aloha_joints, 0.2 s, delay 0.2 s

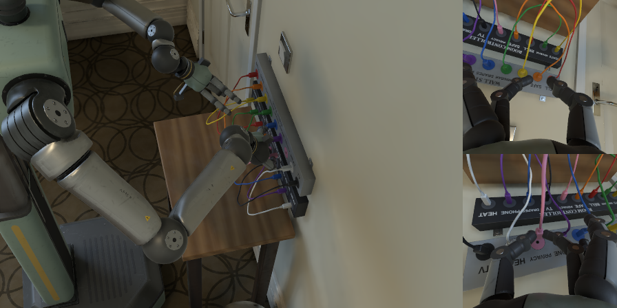R joints 39 36 -55 98 -46 -45 9, 626 -107 228, 55 25 -80, -19 97 17, 7, tips 0 -14 144, 23 77 145, 0 11 146, -23 78 145. L joints 32 41 -59 121 -39 -79 29, 539 142 268, 70 5 -71, -20 97 -13, 22, tips 0 21 145, 23 -103 129, 0 -19 147, -23 -103 129. Torso joints 914. Base. Camera 241 -971 1551, 17 55 -82, 97 -24 4
[0.555, 0.722, -1.027, 2.111, -0.685, -1.378, 0.499, 0.18, 0.000, 0.021, 0.145, 0.023, -0.103, 0.129, 0.000, -0.019, 0.147, -0.023, -0.103, 0.129, 0.686, 0.631, -0.953, 1.704, -0.800, -0.784, 0.149, 0.06, 0.000, -0.014, 0.144, 0.023, 0.077, 0.145, 0.000, 0.011, 0.146, -0.023, 0.078, 0.145, 0.914, 0.000, 0.000, 0.000]

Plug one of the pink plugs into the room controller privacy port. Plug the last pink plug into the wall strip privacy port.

[0.556, 0.722, -1.027, 2.110, -0.685, -1.377, 0.498, 0.18, 0.000, 0.021, 0.145, 0.023, -0.103, 0.129, 0.000, -0.020, 0.146, -0.023, -0.103, 0.129, 0.702, 0.612, -0.953, 1.669, -0.790, -0.781, 0.135, 0.00, 0.000, 0.001, 0.137, 0.023, 0.078, 0.145, 0.000, -0.010, 0.135, -0.023, 0.078, 0.145, 0.914, 0.000, 0.000, 0.000]
